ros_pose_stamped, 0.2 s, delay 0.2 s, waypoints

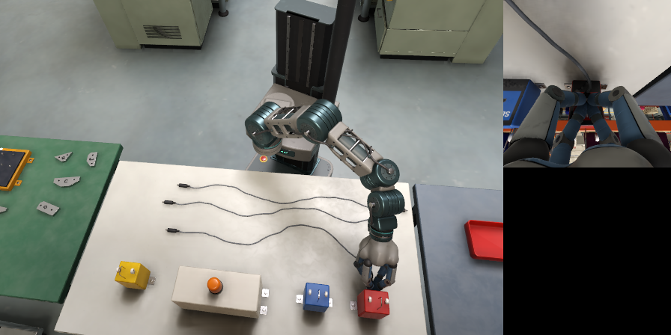R 517 557 68, 57 27 -78, 19 87 45, 4, tips 0 -16 154, 14 0 154, 0 8 157, -8 0 157. Base. Camera 848 422 1100, -42 -31 -85, -50 86 -7
pose: {position: {x: 0.5172, y: 0.5571, z: 0.0681}, orientation: {x: 0.162, y: 0.928, z: 0.195, w: 0.273}}
gripper: {position: 0.0044}
thumb: {thumb_x: 0.0000, thumb_y: -0.0156, thumb_z: 0.1539}
index: {index_x: 0.0141, index_y: 0.0000, index_z: 0.1542}
middle: {middle_x: 0.0000, middle_y: 0.0078, middle_z: 0.1570}
ring: {ring_x: -0.0079, ring_y: 0.0000, ring_z: 0.1568}
base: {forward: 0.0000, left: 0.0000, turn_left: 0.000}

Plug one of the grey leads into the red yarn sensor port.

pose: {position: {x: 0.5114, y: 0.5548, z: 0.0810}, orientation: {x: 0.161, y: 0.928, z: 0.195, w: 0.273}}
gripper: {position: 0.0267}
thumb: {thumb_x: 0.0000, thumb_y: -0.0242, thumb_z: 0.1582}
index: {index_x: 0.0237, index_y: 0.0000, index_z: 0.1575}
middle: {middle_x: 0.0000, middle_y: 0.0222, middle_z: 0.1577}
ring: {ring_x: -0.0222, ring_y: 0.0000, ring_z: 0.1575}
base: {forward: 0.0001, left: 0.0000, turn_left: 0.000}
